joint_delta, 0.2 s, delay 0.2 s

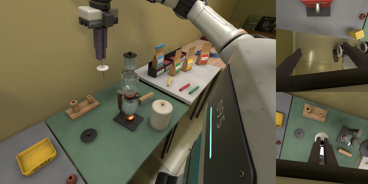R joints 118 37 -98 82 -76 97 -128, 540 -226 321, 16 -2 -99, -14 -99 0, 10. L joints 129 70 -113 112 -73 98 -139, 387 346 245, 0 0 -100, 0 -100 0, 128. Torso joints 215. Base. Camera 203 157 523, 32 -73 -61, -90 -43 4

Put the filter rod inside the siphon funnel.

R587554534605577574531490 L500500500501499500500500 B500500500
